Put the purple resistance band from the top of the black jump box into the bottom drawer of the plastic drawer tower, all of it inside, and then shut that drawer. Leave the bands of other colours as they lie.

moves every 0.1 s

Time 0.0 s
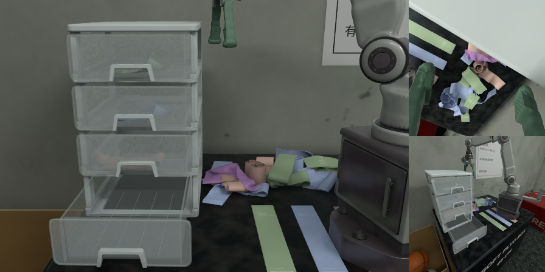C517 R512516482501600500475500597100

R500500500500500500460
R502502493500501500460
R504506483500503500460
R507511472500505500469
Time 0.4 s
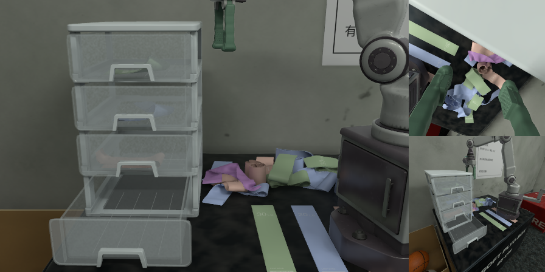C517 R513518477501600500478500598052

R509515462501506500500
R510517456501506500500
R511517454500507500500
R512517453500507501500
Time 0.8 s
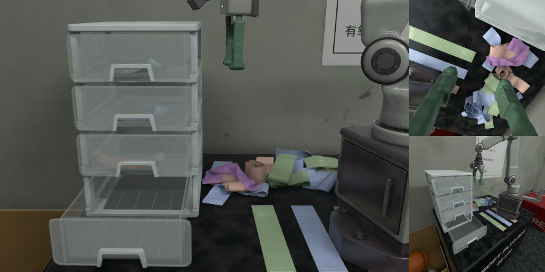C517 R518526457500600502488498599050

R512517453500507501500
R511517453499508500500
R511518453499508500500
R511521455500508500500
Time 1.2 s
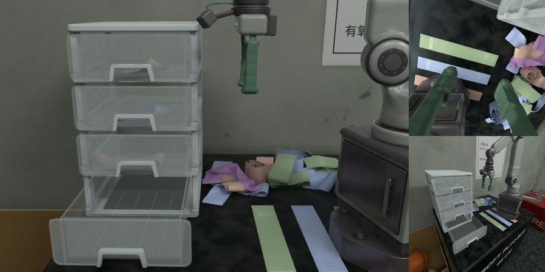C517 R523534436500600503500497600050

R511524459500510500500
R508528480500512500500
R504531510500513500500
R499528532500511500500
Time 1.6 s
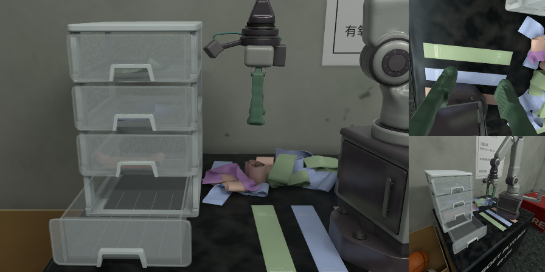C517 R525545431500600504516496599050

R496522543500509501500
R494519548501508501500
R494518549501507500500
R494518549501507500500
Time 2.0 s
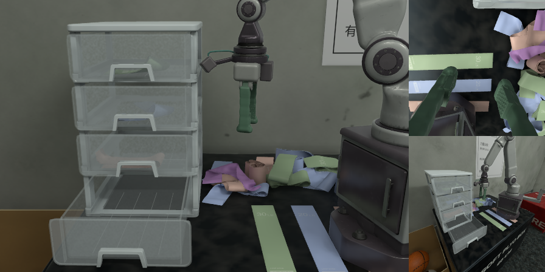C517 R523555453500600504529496596050

R494518549502507501500
R494518549502507501500
R494517549502507500500
R494518549502507500500
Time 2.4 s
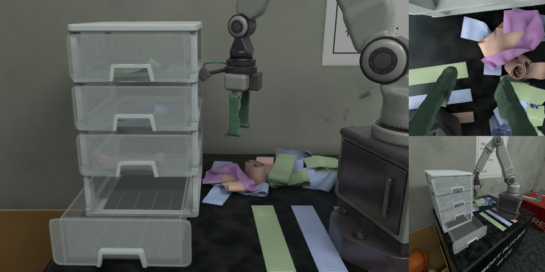C517 R521563475500600505540495592050

R494518549502507500500
R494521548502506501500
R495525546501505501500
R497528541501504500500
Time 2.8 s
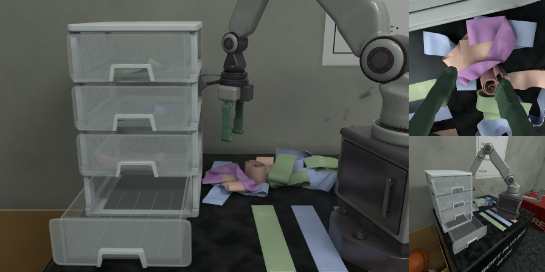C517 R519574495500600506548495587050

R499531536
R500528529501501500500
R500522520
R500513511
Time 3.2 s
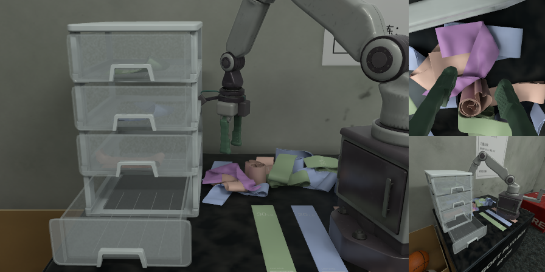C517 R519585505501600506550494587050

hold
hold
R500500500
hold
R500507501501500500500
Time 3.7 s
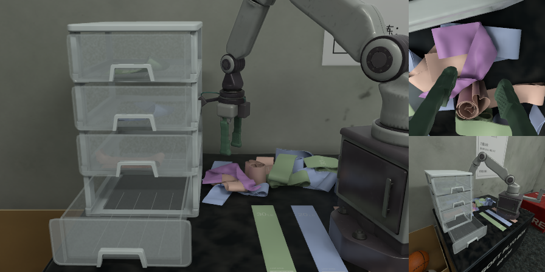C517 R519585506501600507550494587050

R501517502
R502523502501500499500
R502527503502500498500
R502526503502500498500
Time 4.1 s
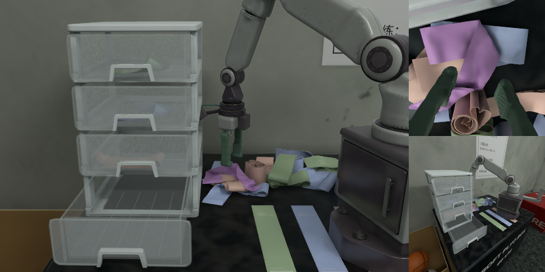C517 R520595507502600509549491586050

R502522503
R501514502501500499500
R500506501
hold
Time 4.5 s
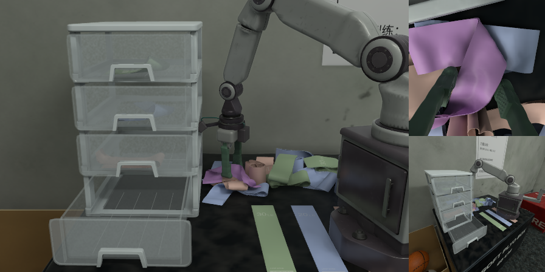C517 R520601508504599510549489586050

hold
R500500500500500500460
R500501500500500500460
R500500500500500500460
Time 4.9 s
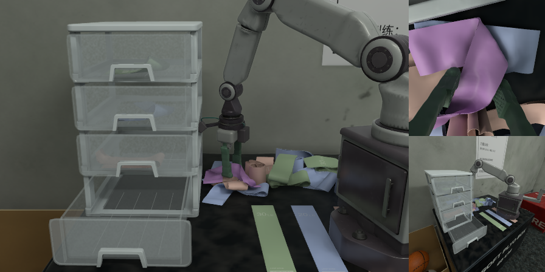C517 R520601508504599510549489586035

R500499500500500500490
R500498500500500500492
R500496500
R500487500500500500494
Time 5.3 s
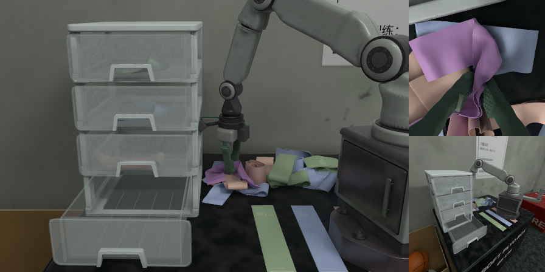C517 R520600508504599510549489586006

R500475500
R500464498
R500457495
R500453489
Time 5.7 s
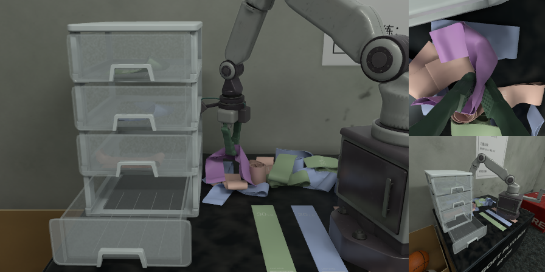C517 R520586507504599510550489586003

R499452483
R499454480
R499457480
R499467483
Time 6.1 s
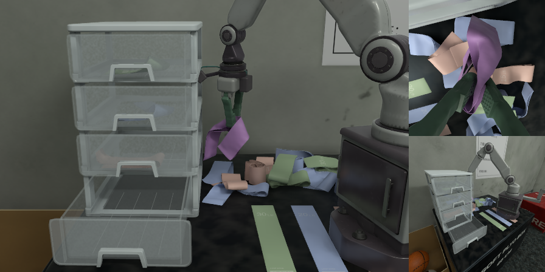C517 R520567500504599511549489586003

R500478488
R500489494
hold
hold
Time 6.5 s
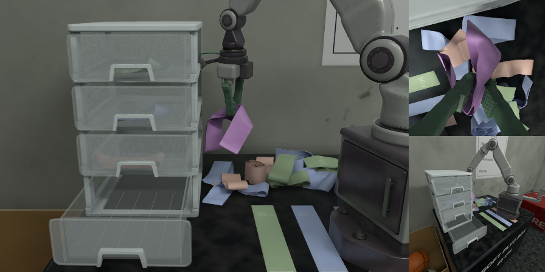C517 R520559495504599510550489586003

hold
hold
hold
hold
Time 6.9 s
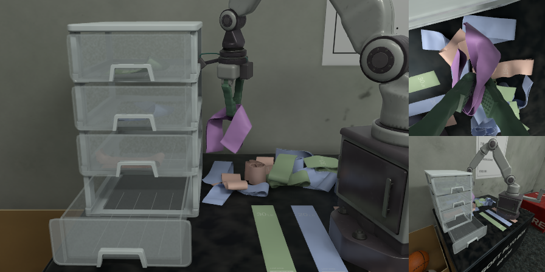C517 R520559495504599510550489586003

R499497488502498500500
R498495474503495501500
R498493462505493501500
R498491454506492501500
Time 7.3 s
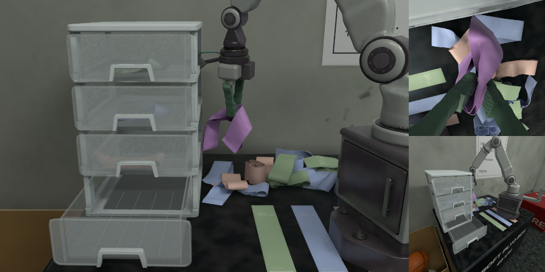C517 R519557485502599515544485589003

R497490449506491501500
R497491448506491501500
R497491448506491500500
R497491448506491500500
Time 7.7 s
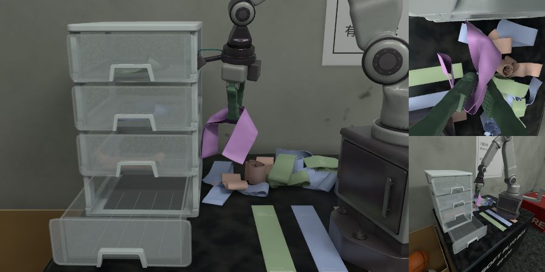C517 R518553463498597526532476592003

R497491447506491501500
R495491448506491501500
R487491451506490501500
R478492455507489501500
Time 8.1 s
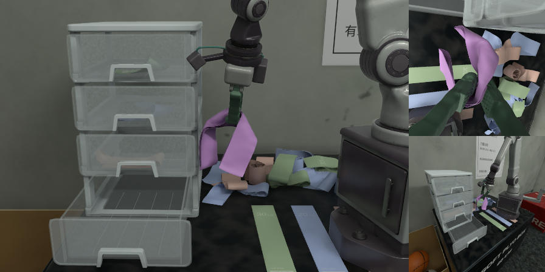C517 R516549443493594534520468592003

R465494464508488501500
R455495475508488501500
R449497487507490501500
R446498495506491501500
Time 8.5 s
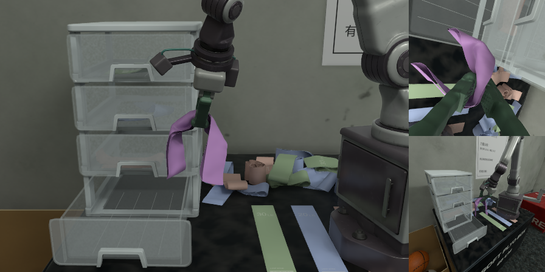C517 R496546429484588545504455589003

R446499500506490501500
R447501502506491501500
R453512502506492501500
R461524502505493502500
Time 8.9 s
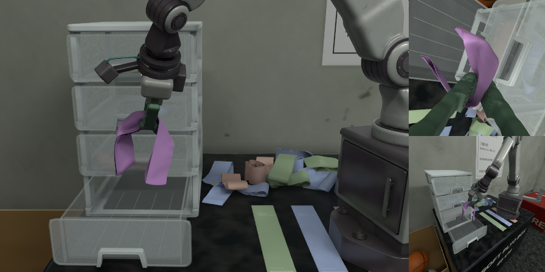C517 R474548429478584550492447585002

R476535502
R490542502501498501500
R497544503
R500543502
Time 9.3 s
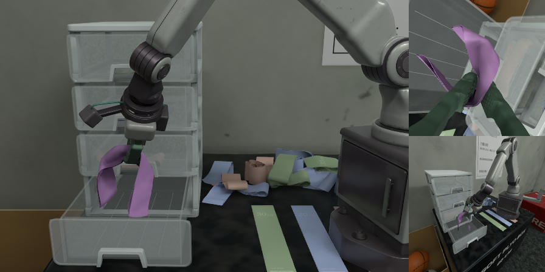C517 R467563430475582552490445583002

R501538502
R500534502
R500531501
R500529501
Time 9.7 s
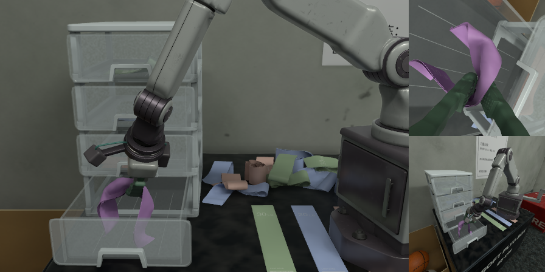C517 R467581431474582552490445583002

R499528501
R499527502
R500525502
R500521501
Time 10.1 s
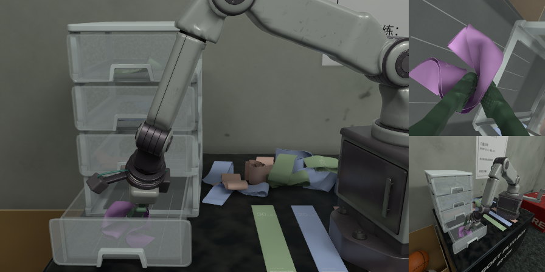C517 R466593431474582552490445583002

R500512500
hold
hold
hold
hold
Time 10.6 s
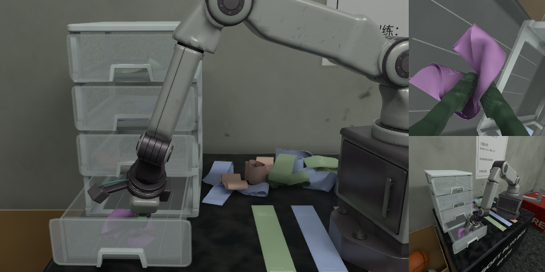C517 R466596431474582551490445583002

R500500500500500500528
hold
hold
hold
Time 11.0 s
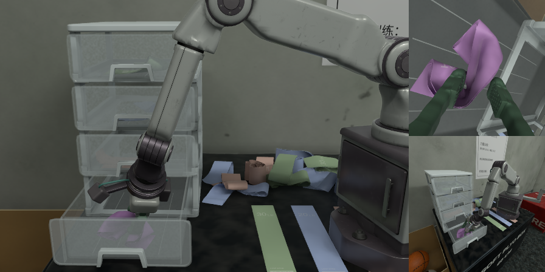C517 R466596431474582551490445583030

hold
hold
R501494498
R503485493
R505477489
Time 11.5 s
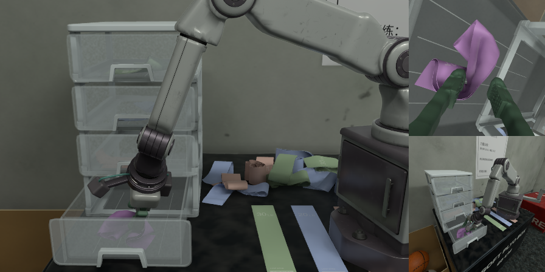C517 R467592429474582551490445583030

R507473487
R507470484
R506468481
R504471482
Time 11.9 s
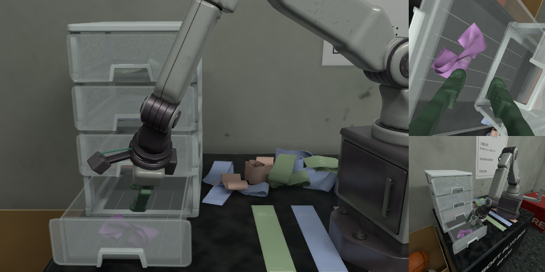C517 R470578422474582551490445583030

R503478485
R502487490
R501495496
hold
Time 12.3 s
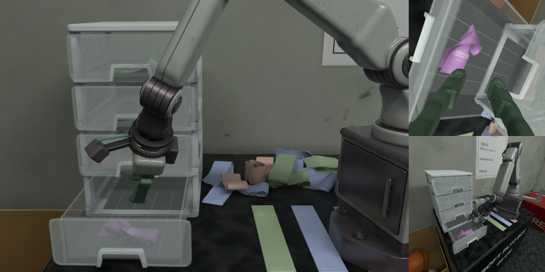C517 R471573418474582551490445583030

hold
R500500500
hold
hold
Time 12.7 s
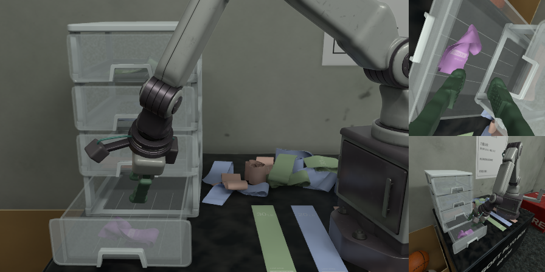C517 R471573418474582551490445583030

R498499489501501502470
R497498476502503505500
R496498464503504507500
R494499457504504509500
